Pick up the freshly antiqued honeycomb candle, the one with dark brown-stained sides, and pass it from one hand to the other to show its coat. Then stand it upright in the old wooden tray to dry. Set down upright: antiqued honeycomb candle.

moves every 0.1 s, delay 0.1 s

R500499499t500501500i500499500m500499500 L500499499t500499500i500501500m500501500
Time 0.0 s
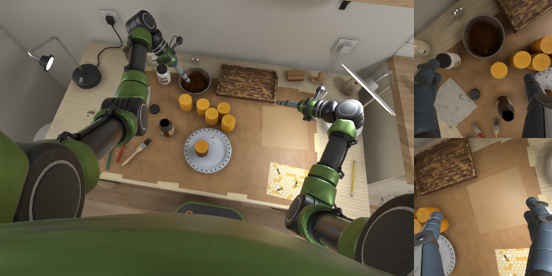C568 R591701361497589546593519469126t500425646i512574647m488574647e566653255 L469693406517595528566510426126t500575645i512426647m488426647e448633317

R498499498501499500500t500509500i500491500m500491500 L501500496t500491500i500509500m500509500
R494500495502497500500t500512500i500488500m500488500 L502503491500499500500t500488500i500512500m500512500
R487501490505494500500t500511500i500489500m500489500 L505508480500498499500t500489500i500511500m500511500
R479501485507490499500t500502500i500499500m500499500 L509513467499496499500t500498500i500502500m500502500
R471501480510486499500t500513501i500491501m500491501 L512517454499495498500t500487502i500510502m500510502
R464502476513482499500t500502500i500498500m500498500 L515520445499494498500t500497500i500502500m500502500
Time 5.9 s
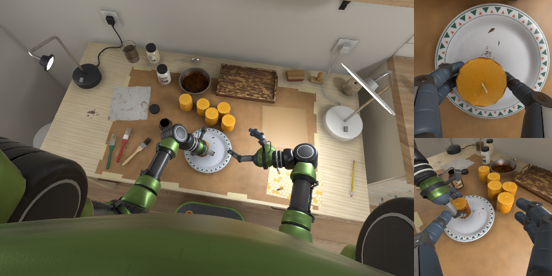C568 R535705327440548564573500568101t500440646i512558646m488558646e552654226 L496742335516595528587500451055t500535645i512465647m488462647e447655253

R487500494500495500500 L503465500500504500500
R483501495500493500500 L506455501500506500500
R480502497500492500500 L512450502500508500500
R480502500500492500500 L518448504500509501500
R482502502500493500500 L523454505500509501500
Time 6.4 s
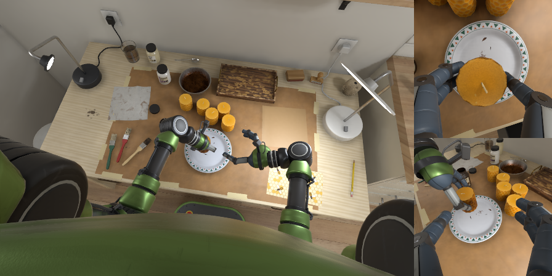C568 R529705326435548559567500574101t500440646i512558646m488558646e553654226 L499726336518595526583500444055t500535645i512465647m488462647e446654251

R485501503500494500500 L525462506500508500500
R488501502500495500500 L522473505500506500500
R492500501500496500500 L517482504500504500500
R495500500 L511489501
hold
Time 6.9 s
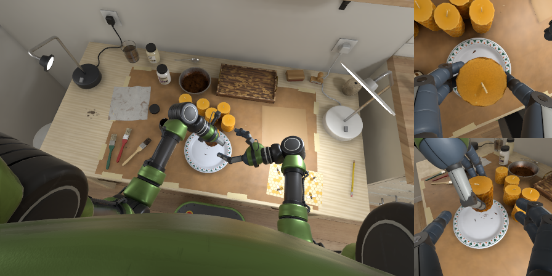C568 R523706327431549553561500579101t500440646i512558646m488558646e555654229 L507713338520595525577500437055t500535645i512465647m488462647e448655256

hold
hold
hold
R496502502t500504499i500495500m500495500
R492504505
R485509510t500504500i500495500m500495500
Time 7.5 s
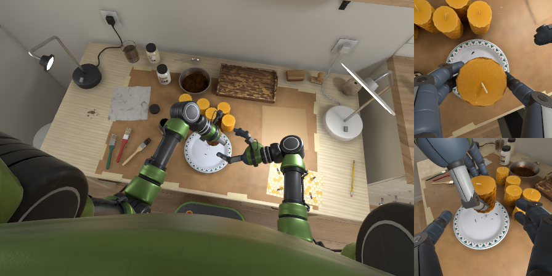C568 R522706327431549553561500579097t500442646i512556646m488556646e555654230 L508712338520595524577500436055t500535645i512465647m488462647e448655257

R479513515t500506500i500495500m500495500
R476517518t500506500i500495500m500495500
R475517519t500505500i500494500m500494500
R478515516t500505500i500494500m500494500
R482512512t500506500i500495500m500495500
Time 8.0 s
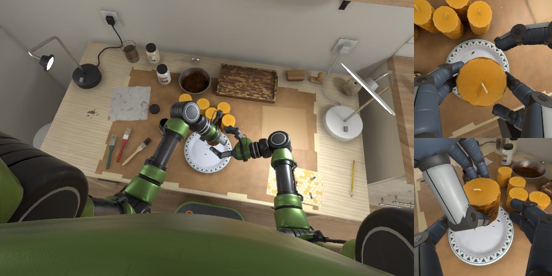C568 R514712334431549553561500579082t500450645i512549646m488549646e557655237 L508713338520595524577500436055t500535645i512465647m488462647e448655257

R487508508i500495500m500495500
R491505505t500505500i500495500m500495500
Rt500505500i500495500m500495500
Rt500505500i500495500m500495500
Rt500505500i500495500m500495500
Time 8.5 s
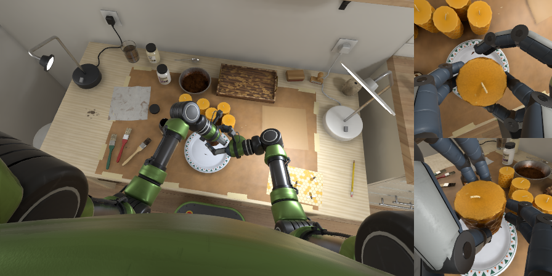C568 R509715337431549553561500579068t500457645i512542646m488542646e557655242 L508713338520595524577500436055t500535645i512465647m488462647e448655257

Rt500505500i500495500m500495500
Rt500501500i500495500m500495500
Rt500499500i500495500m500495500
Rt500504500i500498500m500498500
Rt500512498i500494499m500494499
Rt500519496i500489498m500489498
Rt500519496i500487498m500487498
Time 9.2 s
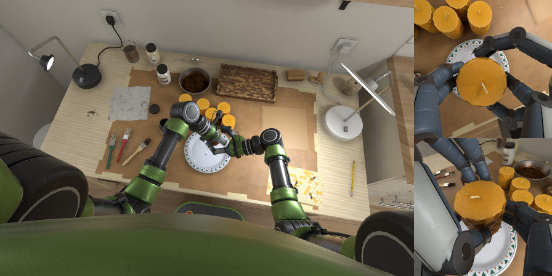C568 R509715337431549553561500579058t500462645i512536646m488536646e557655242 L508712338520595524577500436055t500535645i512465647m488462647e448655257

Rt500519497i500486498m500485498
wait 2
Lt500491499i500508499m500508499
Lt500501500i500501500m500501500
Lt500501500i500498500m500498500
Lt500502500i500497500m500497500
Lt500503500i500496500m500496500
L499498499t500509500i500492500m500493500
L498494498t500510500i500491500m500493500
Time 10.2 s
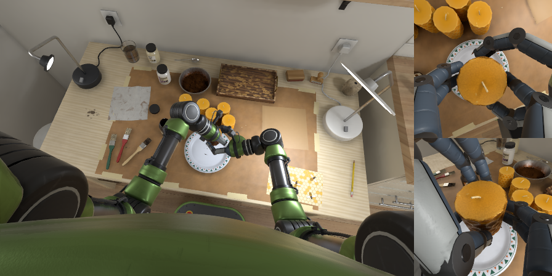C568 R509715337431549553561500579056t500463645i512536647m488536647e557655242 L508712338520595524577500436061t500539645i512462647m488459647e448655257

L497488497
L492476495500497499500m500498500
L485466495500494499500t500501500
R502498503501501500500 L475461497500488499500
R506497510501503500500 L467464500500485500500
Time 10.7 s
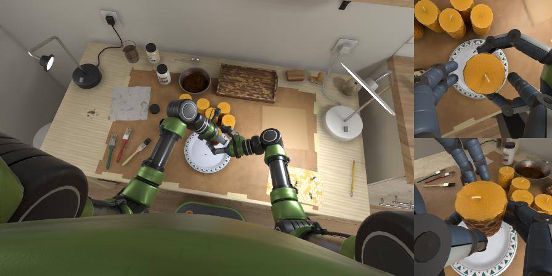C568 R509715337431549553561500579056t500463645i512536647m488536647e557655242 L506706337520595525579500438078t500548645i512453647m488453647e447655254

R512495522500508500500 L464475501500484500500
R518493534500513500500 L466486500500486500500
R523491544500518500500 L474495498500489500500
R526489551500522500500 L482498497
R528489553500524500500 L490500497501496501500
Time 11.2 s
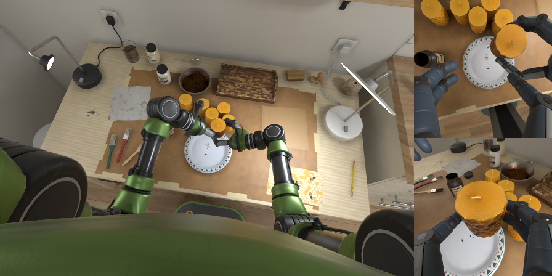C568 R515714348438548561570500571056t500463645i512536647m488536647e558654246 L493696338515595528589499455078t500548645i512453647m488453647e446654247

R529489555500525500500
R529490555501525500500
R529490556501525500500 L500499499500500500500
R529490556501525500500
R529490556500525500500
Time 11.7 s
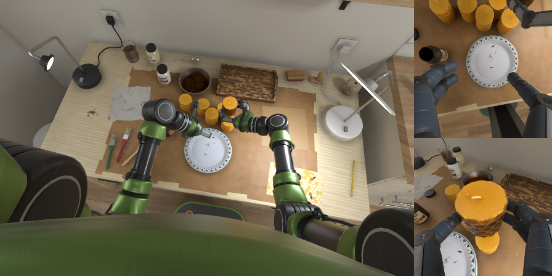C568 R527710371462548579590500544056t500463645i512536647m488536647e558654253 L490696337513595529591500458078t500548645i512453647m488453647e445654245

R528491556500524500500
R528492556500524500500
R528493556500525499500
R528494556500525499500
R527495554500523500500
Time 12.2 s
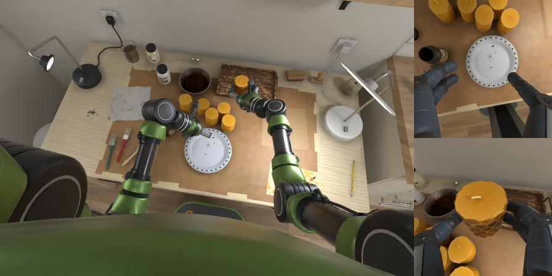C568 R540707395491548587599500510056t500463645i512536647m488537647e558650267 L490696337514595529591500458078t500548645i512453647m488453647e445654245

R526497551501519500500
R523499544500513500500
R519500536
R514500526
R509500516
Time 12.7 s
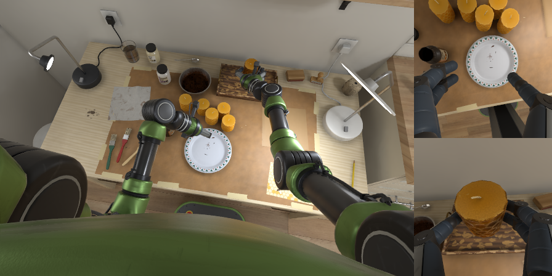C568 R551706415513548587599500485056t500463645i512536647m488537647e559642286 L490696337514595529591500458078t500548645i512453647m488453647e445654245

R505500508
hold
hold
hold
hold
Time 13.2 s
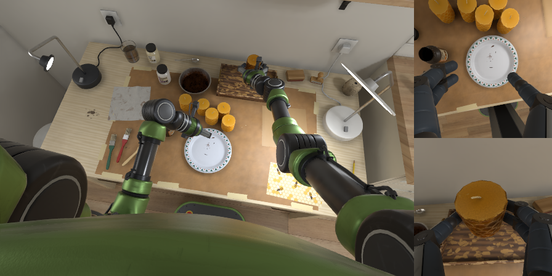C568 R553707420513549586599500485056t500463645i512536647m488537647e560637293 L490696337514595529591500458078t500548645i512453647m488453647e445654245

hold
hold
R500497498
hold
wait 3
R500500499 L500501499
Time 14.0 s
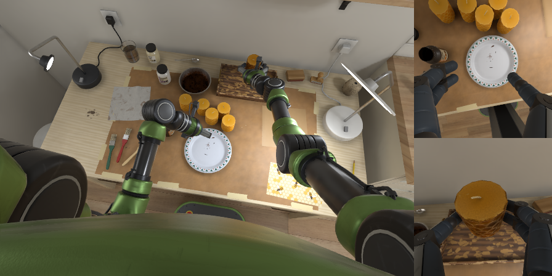C568 R553707420513549586599500485056t500463645i512536647m488537647e560637293 L490696337514595529591500458078t500548645i512453647m488453647e445654245

R500505499e500505501 L500506499e500507501
R500512499e500513501 L500513499e500514501
R500521498e500522501 L500522499e500522501
R499528498e500522505 L500529499e500526501
R500531499e500521508 L500532499e500527501
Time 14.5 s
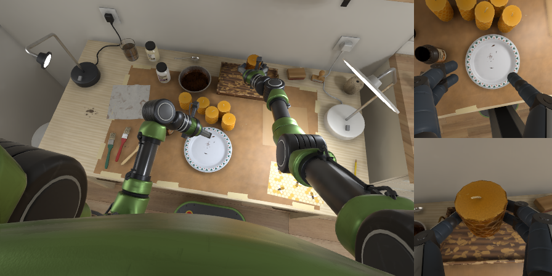C568 R553707420513549586599500485056t500463645i512536647m488537647e560636293 L490697337514595529591500458078t500548645i512453647m488453647e445653245

R500529499e500523506 L500531499e500527501
R500527499e500525503 L500528499e500527501
R500526498e500527501 L500526499e500528501
R500527498e500526502 L500527498e500528501
R500526498e500526502 L500527499e500528501
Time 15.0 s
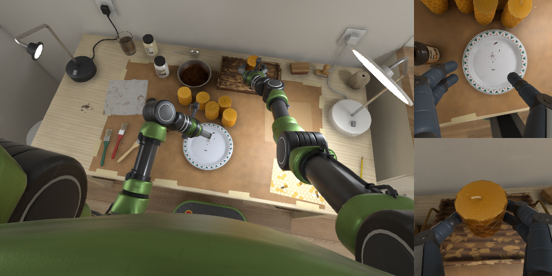C568 R553708420513549586599500485056t500463645i512536647m488537647e560635295 L490698337514595529591500458078t500548645i512453647m488453647e445653244

R500525499e500526501 L500526499e500527501
R500524499e500527501 L500525499e501527502
R500525499e500527501 L500525499e500527501
R500526499e500527501 L500526499e500528501
R500523499e500530498 L500524499e501528502
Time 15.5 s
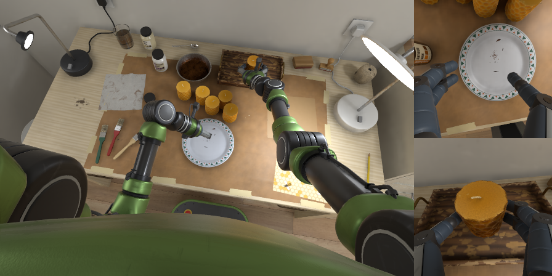C568 R553708420513549586599500485056t500463645i512536647m488537647e560635295 L490698337514595529591500458078t500548645i512453647m488453647e445653244

R500518499e499530495 L500519499e501526502
hold
hold
hold
hold
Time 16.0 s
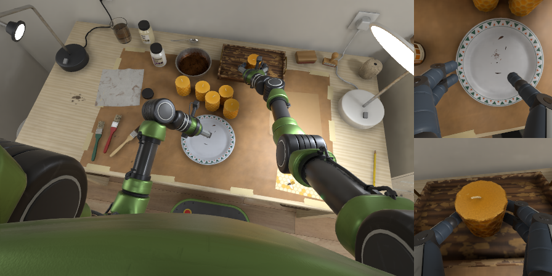C568 R553707420513549586599500485056t500463645i512536647m488537647e560637293 L490696337514595529591500458078t500548645i512453647m488453647e445654245

L499501499
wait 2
R499500498i500485497m500485497 L500500499
R499501498
R500503498
R500504499
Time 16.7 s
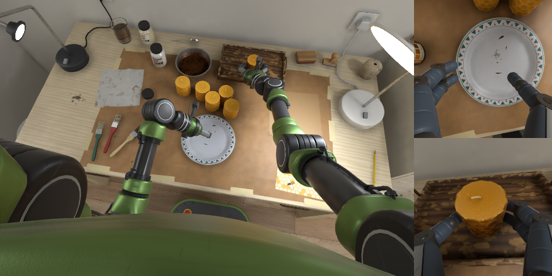C568 R553707420513549586599500485056t500463645i512536647m488536647e560637293 L490696337514595529591500458078t500548645i512453647m488453647e445654245

R500505499
R500505499
R500505498
R500498498
hold
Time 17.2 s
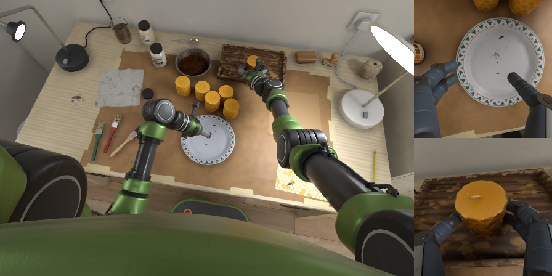C568 R553709420513548587599500485056t500463645i512536647m488536647e560635296 L490696337514595529591500458078t500548645i512453647m488453647e445654245

hold
hold
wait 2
Rt500514498i500488498m500488498
R500498498t500505499i500495499m500495499
Rt500499500i500501500m500501500
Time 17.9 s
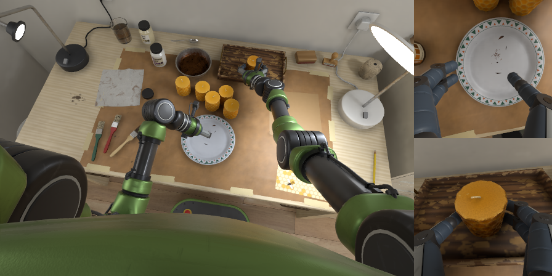C568 R553709420513549586599500485056t500463645i512536647m488536647e560636295 L490696337514595529591500458078t500548645i512453647m488453647e445654245

R500498497t500498500i500502500m500502500
R499495494t500497500i500503500m500503500
R498491489t500497500i500504500m500504500
R496482479t500489500i500510500m500511500
R495472470499500500500t500489500i500511500m500511500
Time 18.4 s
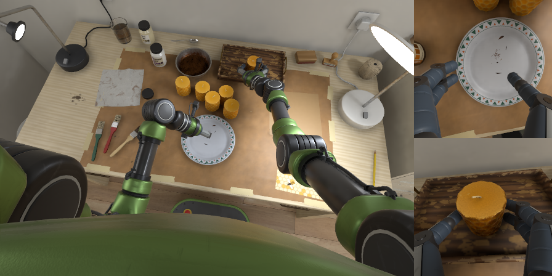C568 R553708419513549586599500485062t500460645i512539647m488539647e560638292 L490696337514595529591500458078t500548645i512453647m488453647e445654245

R494462462493500501500i500509500m500509500
R494455459486500502500
R495453460481501503500
R496456462479501503500
R497462467481501502500
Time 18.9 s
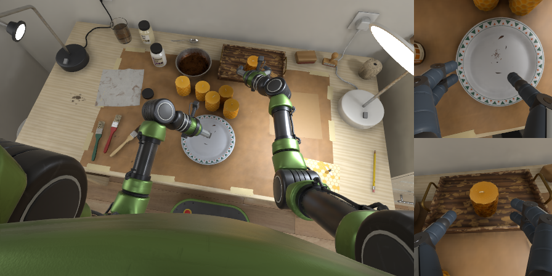C568 R550694405511559580599500486085t500449645i512551647m488551647e558649272 L490696337514595529591500458078t500548645i512453647m488453647e445654245

R498469473484501502500
R498477480489501502500
R499484486493500501500
R499490492496500501500
hold
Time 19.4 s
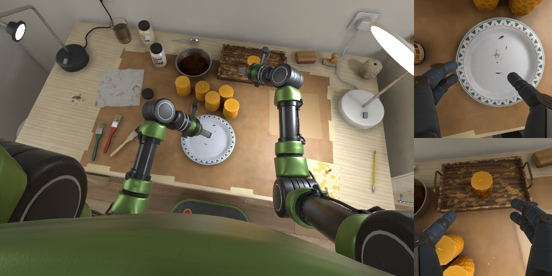C568 R549682394510575566599500484085t500448645i512551647m488551647e558650268 L490696337514595529591500458078t500548645i512453647m488453647e445654245

hold
hold
hold
hold
hold
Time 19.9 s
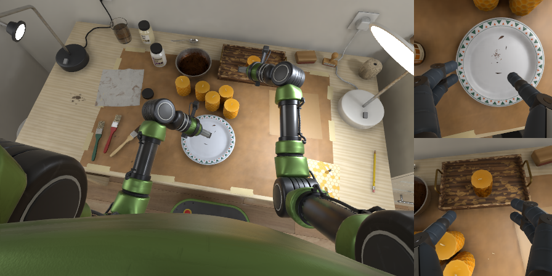C568 R549681393510576564599500484085t500448645i512551647m488551647e558650268 L490696337514595529591500458078t500548645i512453647m488453647e445654245

hold
hold
hold
hold
hold
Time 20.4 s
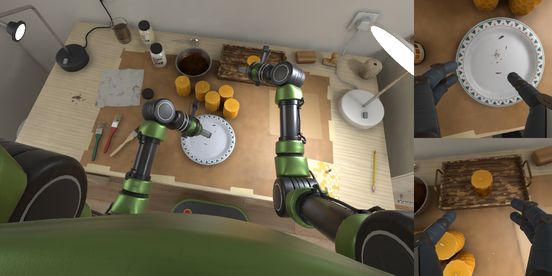C568 R549681393510576564599500484085t500448645i512551647m488551647e558650268 L490696337514595529591500458078t500548645i512453647m488453647e445654245

done
